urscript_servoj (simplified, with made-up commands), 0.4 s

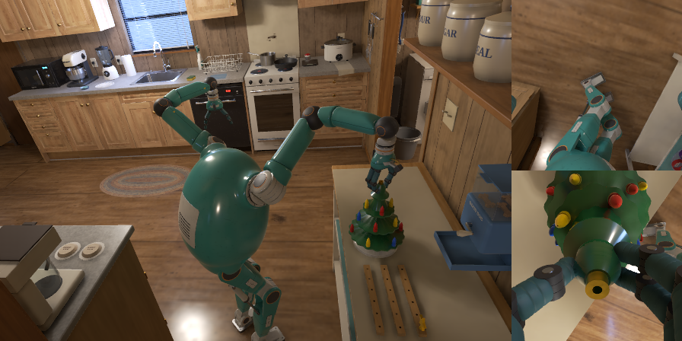R joints 144 17 100 98 57 94 -77, 382 -475 281, 0 0 -100, -99 15 0, 26, tips 0 -23 145, 12 21 146, -12 20 146. L joints 75 146 -54 111 -52 93 -32, 237 524 270, 0 0 -100, 89 -46 0, 126, tips 0 75 145, 12 -74 147, -12 -74 147. Torso joints 434. Base. Camera -457 -1080 1000, 41 74 -53, 83 -55 -12
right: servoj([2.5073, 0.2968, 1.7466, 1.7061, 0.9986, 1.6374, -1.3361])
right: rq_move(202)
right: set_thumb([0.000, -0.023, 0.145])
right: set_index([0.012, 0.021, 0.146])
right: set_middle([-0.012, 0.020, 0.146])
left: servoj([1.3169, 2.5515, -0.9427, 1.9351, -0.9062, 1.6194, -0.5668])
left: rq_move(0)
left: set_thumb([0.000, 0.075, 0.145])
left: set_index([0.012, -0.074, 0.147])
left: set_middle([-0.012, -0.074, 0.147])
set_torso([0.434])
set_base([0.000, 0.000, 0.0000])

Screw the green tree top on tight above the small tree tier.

right: servoj([2.3882, 0.2829, 1.6358, 1.7047, 1.0901, 1.7471, -0.5436])
right: rq_move(233)
right: set_thumb([0.000, 0.001, 0.135])
right: set_index([0.012, 0.003, 0.139])
right: set_middle([-0.012, 0.001, 0.139])
left: servoj([1.3139, 2.5473, -0.9460, 1.9370, -0.9091, 1.6158, -0.5647])
set_torso([0.436])
set_base([0.000, 0.000, -0.0001])
